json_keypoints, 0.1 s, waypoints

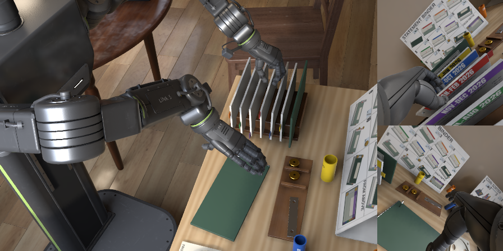R 503 80 147, 0 0 -100, 100 0 0, 81, tips 12 -31 89, 18 110 89, 3 111 91, -11 111 88, -26 104 71. L 473 395 115, 5 1 -100, -99 -13 -5, 13, tips 13 -27 105, 20 -53 105, 5 -52 105, -8 -34 56, -18 -33 50. Base. Camera 778 -466 915, -39 57 -72, 88 46 -12
{"right": {"points": [502.8, 80.1, 267.4, 452.8, 80.3, 147.3, 553.4, 79.9, 147.5], "thumb": [12.3, -31.2, 88.9], "index": [17.6, 110.2, 89.4], "middle": [3.2, 110.7, 90.8], "ring": [-10.7, 110.8, 87.7], "little": [-25.9, 104.5, 70.8]}, "left": {"points": [467.5, 393.9, 234.7, 457.2, 392.8, 114.0, 489.6, 397.2, 115.6], "thumb": [12.8, -26.8, 104.5], "index": [19.6, -52.6, 105.5], "middle": [5.5, -51.7, 105.1], "ring": [-8.2, -33.7, 55.8], "little": [-18.0, -32.7, 50.2]}, "base": [0.0, 0.0, 0.000]}

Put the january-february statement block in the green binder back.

{"right": {"points": [503.3, 80.0, 267.5, 452.9, 80.0, 147.6, 553.5, 80.0, 147.5], "thumb": [12.2, -31.4, 88.7], "index": [17.6, 110.0, 90.0], "middle": [3.2, 110.7, 90.7], "little": [-26.0, 104.6, 70.2]}, "left": {"points": [467.4, 394.6, 232.8, 457.1, 392.9, 112.1, 489.2, 397.3, 113.7], "thumb": [12.8, -26.6, 104.6], "index": [19.7, -52.7, 105.5], "middle": [5.5, -51.9, 105.2], "ring": [-8.3, -33.7, 55.5], "little": [-17.9, -32.7, 50.1]}, "base": [0.5, -0.3, 0.000]}
